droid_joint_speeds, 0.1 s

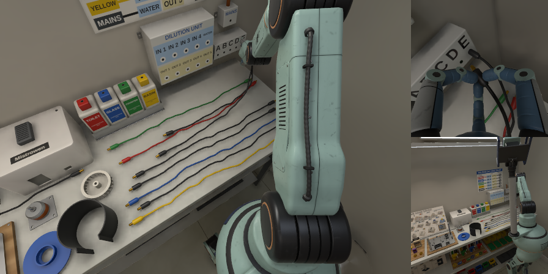R joints 33 41 98 1 -21 145, 604 -404 146, 69 -48 -54, -70 -27 -66, 12, tips 0 -12 130, 14 6 132, -14 5 133. Torso joints 307. Base. Head -32 58. Camera 28 174 695, 45 -28 -85, -53 -85 0

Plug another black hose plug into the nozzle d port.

[0.06, 0.25, -0.28, -0.94, -0.10, 0.37, 1.00, 0.000, 0.000, 0.000, 0.000, 0.000, 0.000, 0.000, 0.000, 0.000, 0.000, 0.000, 0.000, 0.00, 0.00, 0.00]
